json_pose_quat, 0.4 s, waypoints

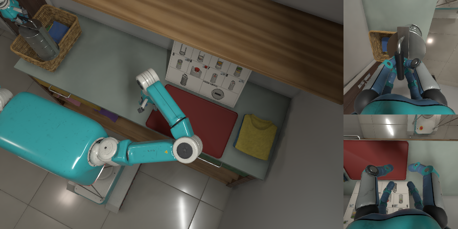R 329 -318 269, 1 0 -100, 71 70 1, 47, tips 0 -30 123, 30 0 123, 0 30 124, -30 0 123. L 417 355 391, 20 0 -98, -67 -72 -14, 0, tips 0 5 123, 5 0 124, 0 -5 122, -5 0 122. Base. Camera -44 -583 1330, 31 14 -94, 40 -92 0
{"right": {"position": [0.329, -0.318, 0.269], "rotation": [0.003, 0.387, 0.922, 0.003], "gripper": 0.047, "thumb": [0.000, -0.030, 0.123], "index": [0.030, 0.000, 0.123], "middle": [0.000, 0.030, 0.124], "ring": [-0.030, 0.000, 0.123]}, "left": {"position": [0.417, 0.355, 0.391], "rotation": [0.038, -0.924, 0.369, -0.094], "gripper": 0.000, "thumb": [0.000, 0.005, 0.123], "index": [0.005, 0.000, 0.124], "middle": [0.000, -0.005, 0.122], "ring": [-0.005, 0.000, 0.122]}, "base": [0.000, 0.000, 0.000]}

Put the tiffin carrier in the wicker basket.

{"right": {"position": [0.328, -0.318, 0.269], "middle": [0.000, 0.031, 0.124]}, "left": {"position": [0.425, 0.452, 0.392], "thumb": [-0.002, -0.032, 0.086], "index": [-0.041, 0.002, 0.071], "middle": [0.000, 0.035, 0.073], "ring": [0.037, 0.001, 0.067]}}
